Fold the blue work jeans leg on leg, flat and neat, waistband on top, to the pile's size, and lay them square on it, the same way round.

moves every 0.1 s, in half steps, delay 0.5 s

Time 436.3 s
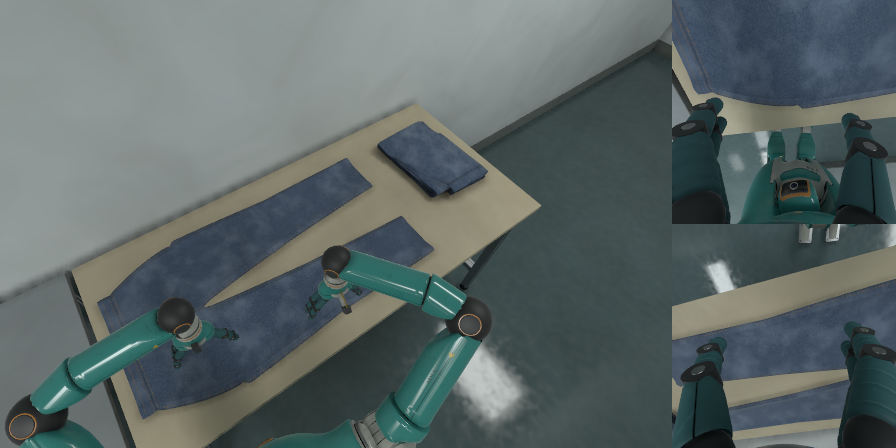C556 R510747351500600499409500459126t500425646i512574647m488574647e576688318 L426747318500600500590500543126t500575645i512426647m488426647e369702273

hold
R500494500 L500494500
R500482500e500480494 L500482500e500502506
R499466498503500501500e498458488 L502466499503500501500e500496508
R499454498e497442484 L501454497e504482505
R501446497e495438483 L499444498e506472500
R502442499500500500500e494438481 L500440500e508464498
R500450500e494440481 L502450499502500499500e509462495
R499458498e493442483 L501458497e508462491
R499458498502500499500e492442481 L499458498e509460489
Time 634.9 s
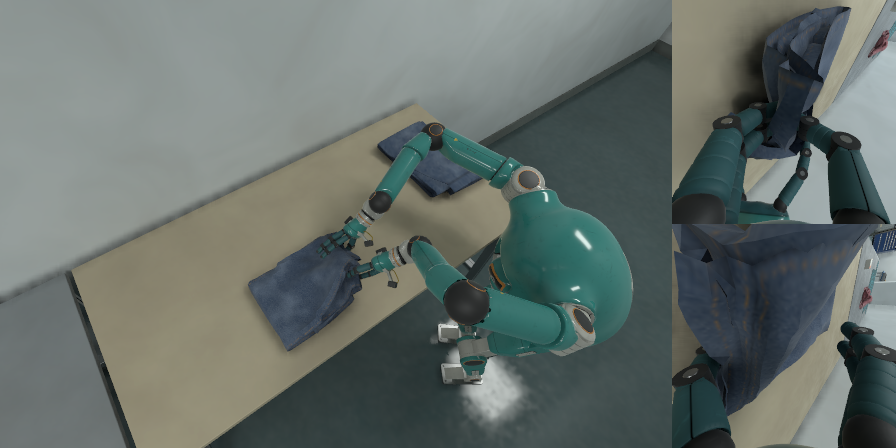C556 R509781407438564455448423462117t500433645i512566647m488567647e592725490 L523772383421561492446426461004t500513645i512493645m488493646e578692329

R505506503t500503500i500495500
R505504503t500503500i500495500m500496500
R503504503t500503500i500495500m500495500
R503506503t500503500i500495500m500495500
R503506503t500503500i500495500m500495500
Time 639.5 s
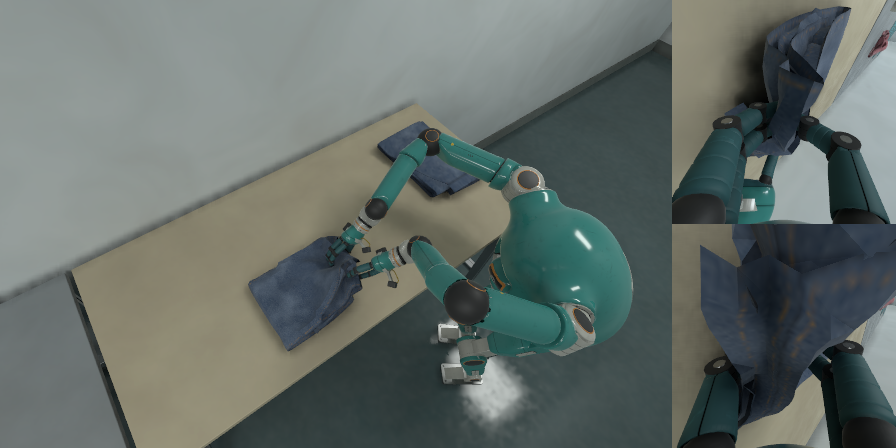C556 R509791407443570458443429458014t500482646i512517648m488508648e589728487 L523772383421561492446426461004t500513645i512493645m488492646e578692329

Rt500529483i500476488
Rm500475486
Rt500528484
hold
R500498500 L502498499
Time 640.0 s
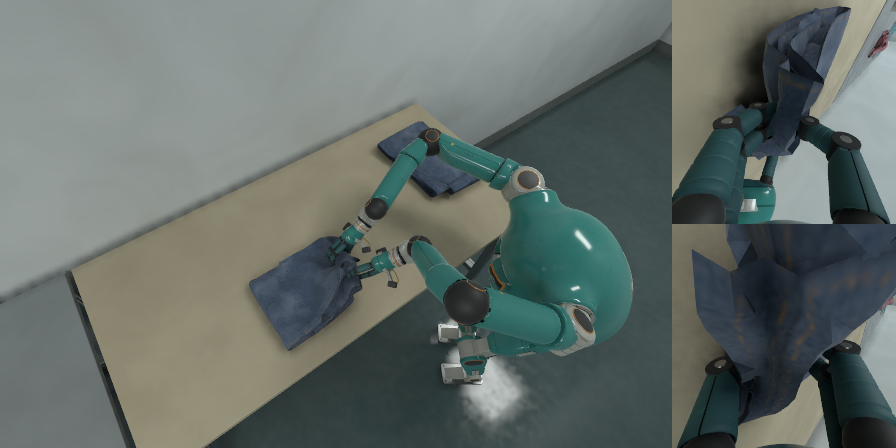C556 R509791407442570458443429458005t500487644i512512646m488506647e589728487 L523772383421561492446426461004t500513645i512493645m488492646e578692329

R499492498 L502498499500498500500
R499486498 L503496497
R499480498i500478489 L504496499499498498500
R497474499 L504496499497496497500
R497470499e502478499 L504496499497496497500
R497468499e502478499 L504496499497496497500
R499468498e502480499 L503494497497496497500
R497468499498502501500 L502492499497496497500
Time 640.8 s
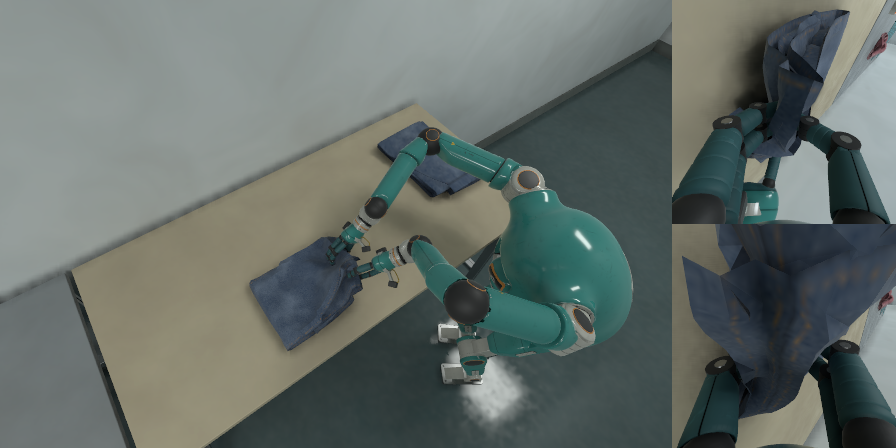C556 R508789407443571458443429458005t500487644i512511646m488506647e589726486 L524772383422562491446426460004t500513645i512493645m488492646e579692329

R498468501 L500492500497496497500
R498468501 L502494499497496497500
R498468501 L502492499497496497500
R499468503 L502490499497496497500
R501468502 L500490500497496497500
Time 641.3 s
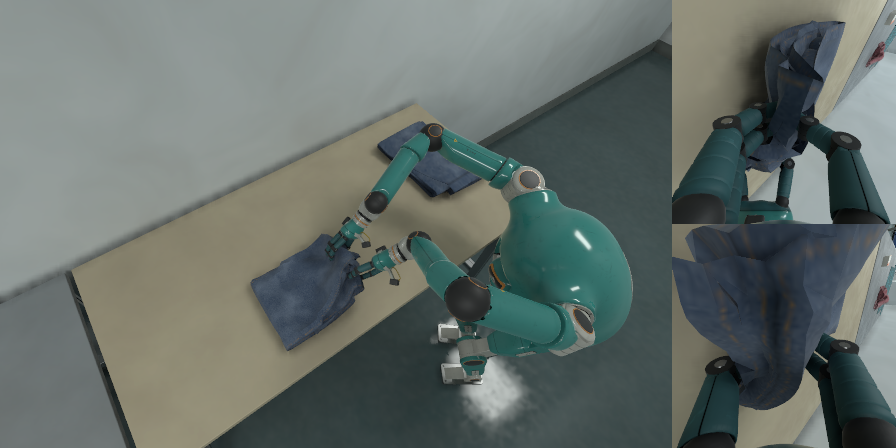C556 R507780406442570458443429459004t500487644i512511646m488506647e589722486 L524770382425565485445427460004t500513645i512493645m488493646e579691330

R501468502 L501492502497496497500
R501470502500502500500 L501492502497496497500
R499468503 L500488500497496497500
R499468503498502501500 L499488498497496497500
R499468504498502501500 L498486501495498497500
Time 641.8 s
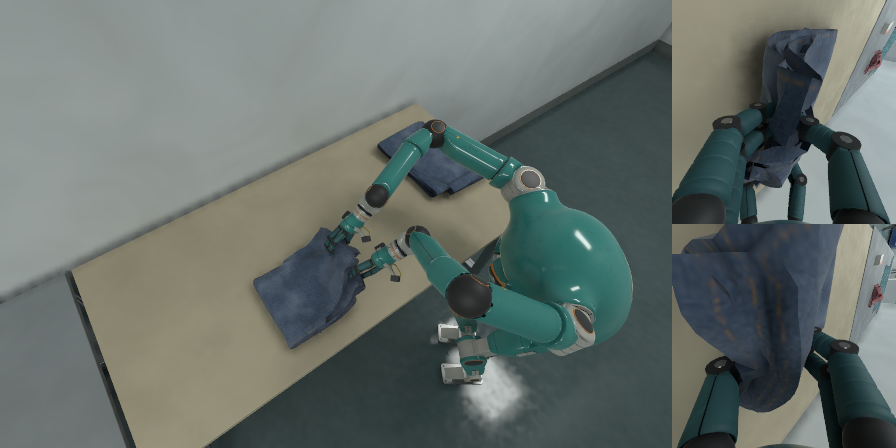C556 R507772407442570458443429459004t500487644i512511646m488506647e590718487 L525768382428567480444428460003t500513645i512493645m488493646e580690332

R501468504500504500500 L499484503496502499500
R502468506500504500500e507480502 L499480503
R502468506498504501500e506476500 L498476501497502499500
R500468506498506501500e508484504 L496472501
R500466506e504486501 L497470503496502499500
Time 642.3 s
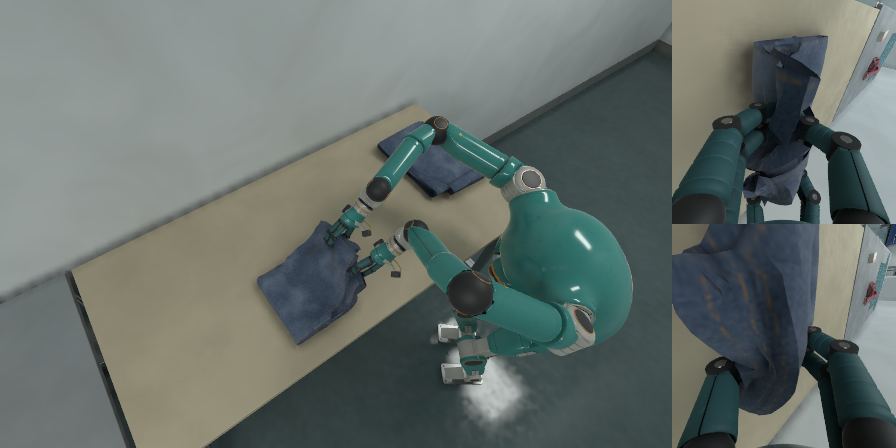C556 R506765407441569459443428461004t500487644i512510646m488506647e591715487 L525766382431568476443428460003t500513645i512492645m488493645e580689333

R502468508500504500500 L497468503
R503466510500506500500 L495464506497502499500
R503468510498506501500 L495464504497502499500
R503468510498504501500 L495464504496502499500
R503470510500504500500 L495464506
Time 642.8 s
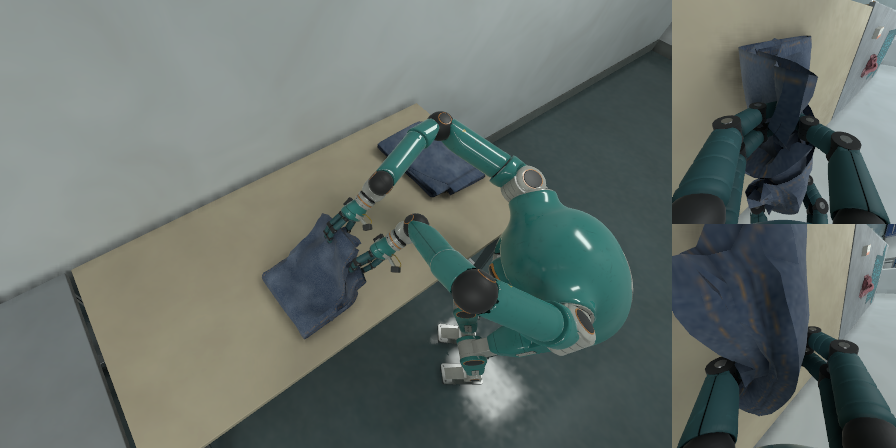C556 R506757409439569462442428463004t500487644i512510646m488506647e593711488 L524759383431568476442428464003t500513645i512492645m488493645e582686333

R502472508500504500500 L497468505498502501500
R502478506 L496476501498502501500
R501484504 L496482501
R501492504500502500500 L499490503498500501500
hold
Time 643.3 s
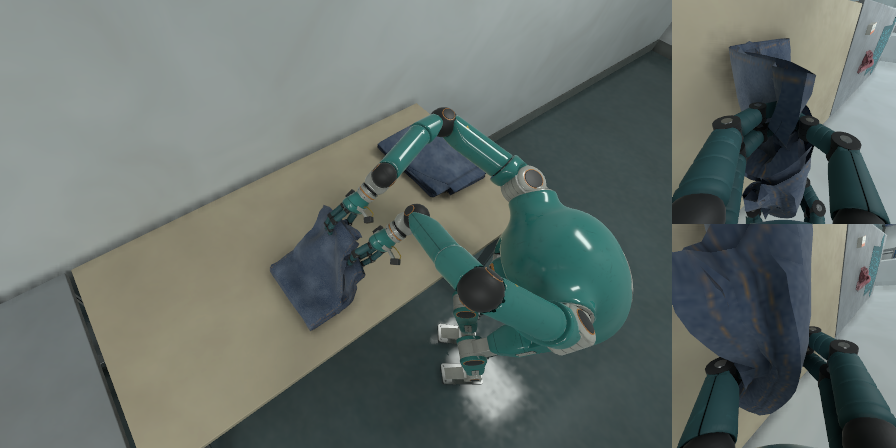C556 R507749412436568465440427466004t500487644i512510646m488506647e595707489 L523749384431568475440427466003t500513645i512492645m488493645e584683332

hold
hold
hold
hold
hold
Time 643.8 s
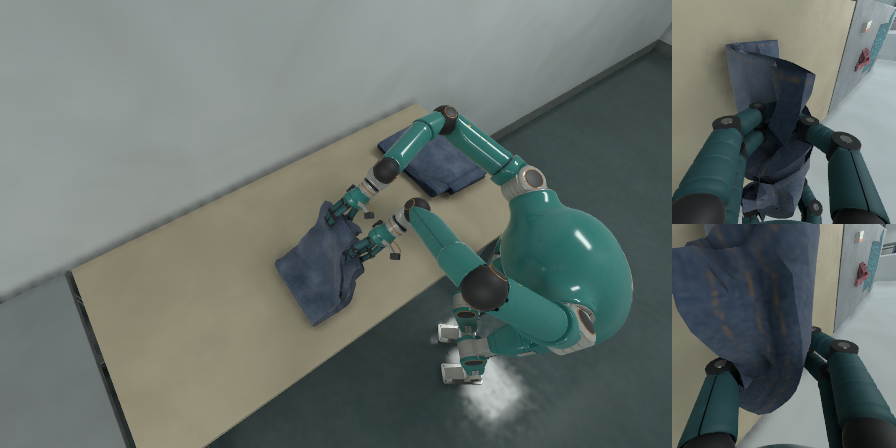C556 R507745413435568466440427467004t500487644i512510646m488506647e595706489 L522745384431568475440427468003t500513645i512492645m488493645e585682332

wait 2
R502492499 L502494499
R502486499498500501500 L502488499
R502480499498502501500 L501480497498502501500
R503476501 L499476498e501498489
R504468499499502503500 L501472497499504503500e496504487
R504466501499504503500 L501468497
R504464501499504503500 L501464497499504503500
R506462500499504503500 L499462498499504503500e501498489
R506464498498504501500 L501466497499504503500e495506485
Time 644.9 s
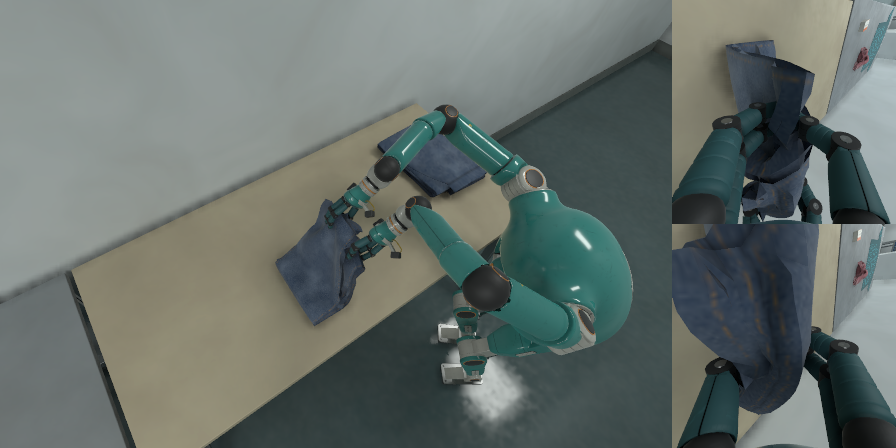C556 R507741412435568466440426469004t500487644i512510646m488506647e596705489 L522741384430567475440426469003t500513645i512492645m488493645e586681331

R506466498498504501500 L501468496499504503500e499502490
R506466498499504503500e507480496 L501468497497504503500
R506466500499504503500 L501466497
R506466500499504503500 L501466497499504503500e500498492
R506468500499504503500 L499470498499504503500e494508487
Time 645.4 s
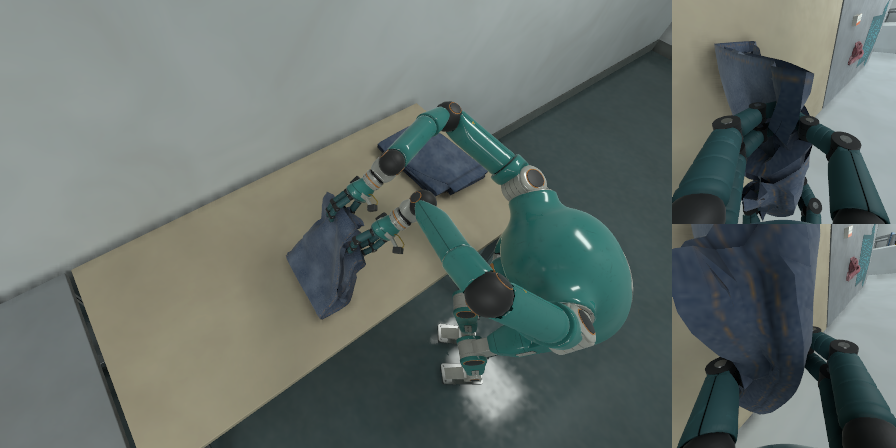C556 R508732412432566468440425472004t500487644i512510646m488506647e597701488 L522732384428566478440425471003t500513645i512492645m488493645e585681327

R506470498499504503500 L499474496499504503500
R506472498498504501500 L499472496499504503500
R508470498499504503500 L501470497497504503500
R508472500499504503500 L501474497497504503500
R506474500499506503500 L501476497499506503500
